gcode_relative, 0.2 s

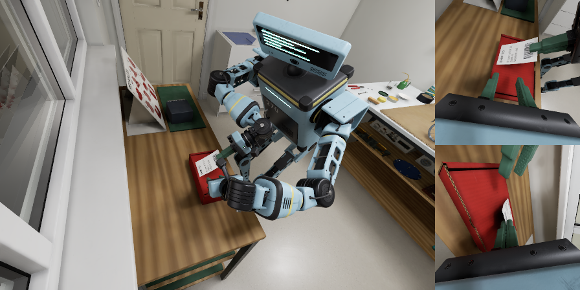R 534 104 128, 75 -17 -64, 63 -13 76, 0. L 608 189 127, -14 -71 -69, -98 20 0, 38. Base. Camera 904 501 734, -46 -54 -71, -84 52 16

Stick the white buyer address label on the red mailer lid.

T1 G91 G1 X-6.1 Y1.8 Z-14.7 A0.0 B0.0 C0.0 S0.3
T2 G91 G1 X0.7 Y-10.3 Z-2.2
